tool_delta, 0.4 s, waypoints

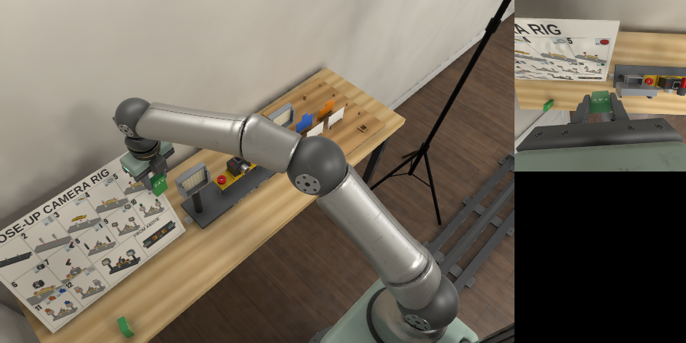R -240 789 536, -4 100 3, 64 0 77, 35. Base. Camera 1060, 1 82 58, 100 -1 0

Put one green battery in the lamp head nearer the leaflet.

R515585471500500512489 B500500500
